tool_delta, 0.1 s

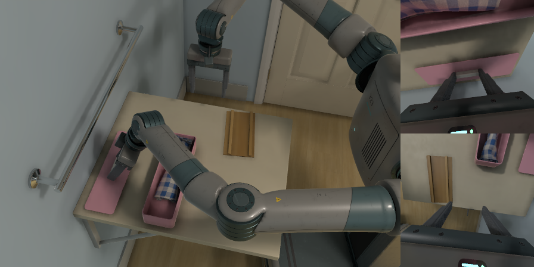R 42 939 934, 0 100 0, -98 0 21, 92. L -239 1029 694, -46 88 10, -22 0 -98, 70. Base. Camera 1057, 1 78 63, 100 -2 0

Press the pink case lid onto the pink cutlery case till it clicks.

L500500500500500500497 B500500500
